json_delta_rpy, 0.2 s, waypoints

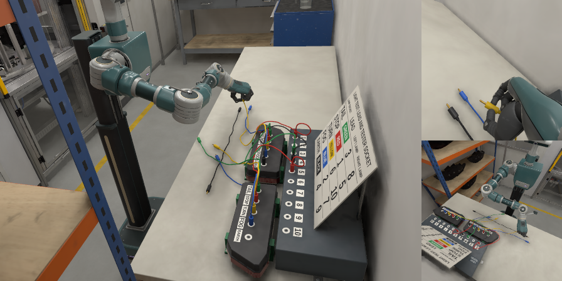R 495 194 80, 6 19 -98, 91 40 14, 1, tips 18 35 105, 18 57 107, 6 45 62, -10 44 55, -22 42 50. Base. Camera 780 -1138 788, -28 79 -55, 96 27 -10

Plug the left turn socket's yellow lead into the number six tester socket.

{"arm": {"position": {"x": 1.2, "y": -65.3, "z": 14.2}, "rotation": {"roll": -3.5, "pitch": -4.2, "yaw": 4.6}, "grip": 0.00, "thumb": {"thumb_x": 2.0, "thumb_y": 14.5, "thumb_z": -7.5}, "index": {"index_x": 3.0, "index_y": -14.0, "index_z": -9.0}, "middle": {"middle_x": 0.0, "middle_y": -0.2, "middle_z": 0.7}, "ring": {"ring_x": -0.1, "ring_y": 0.3, "ring_z": -0.2}, "little": {"little_x": 0.8, "little_y": -0.9, "little_z": 0.5}}, "base": {"forward": 0.0, "left": 0.2, "turn_left": 0.0}}
